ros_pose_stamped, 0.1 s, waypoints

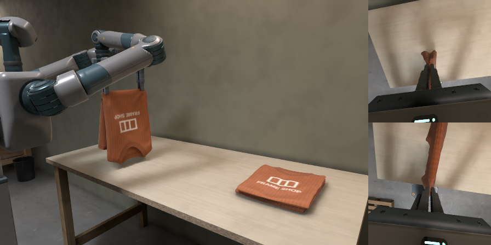R 424 -70 411, 0 2 -100, 0 -100 -2, 7. L 656 -72 411, 0 1 -100, 0 -100 -1, 7. Base. Camera -352 -1208 503, 76 62 -19, 63 -78 -3
right_pose: {position: {x: 0.4244, y: -0.0701, z: 0.4106}, orientation: {x: -1.000, y: -0.001, z: 0.000, w: 0.009}}
right_gripper: {position: 0.0067}
left_pose: {position: {x: 0.6555, y: -0.0724, z: 0.4112}, orientation: {x: -1.000, y: -0.001, z: 0.000, w: 0.007}}
left_gripper: {position: 0.0067}
base: {forward: 0.0000, left: 0.0000, turn_left: 0.000}

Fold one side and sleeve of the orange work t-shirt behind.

right_pose: {position: {x: 0.4255, y: -0.0667, z: 0.4268}, orientation: {x: -1.000, y: -0.001, z: -0.001, w: 0.000}}
right_gripper: {position: 0.0038}
left_pose: {position: {x: 0.6567, y: -0.0683, z: 0.4272}, orientation: {x: -1.000, y: -0.001, z: 0.000, w: 0.003}}
left_gripper: {position: 0.0077}
base: {forward: 0.0001, left: -0.0004, turn_left: 0.000}
